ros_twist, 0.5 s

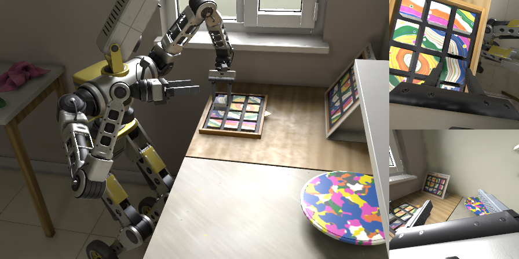R 433 -43 372, 64 76 -7, 74 -60 31, 110. L 230 389 58, 19 -39 -90, -90 -43 0, 53. Base. Camera 1135 -865 946, -54 63 -56, 78 62 -6

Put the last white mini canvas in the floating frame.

right_twist: {linear: {x: 0.000, y: 0.000, z: 0.000}, angular: {x: 0.00, y: 0.00, z: 0.00}}
right_gripper: {position: 0.110}
left_twist: {linear: {x: -0.004, y: 0.001, z: -0.011}, angular: {x: 0.00, y: 0.00, z: -0.02}}
left_gripper: {position: 0.050}
cmd_vel: {linear: {x: 0.000, y: 0.000}, angular: {z: 0.000}}
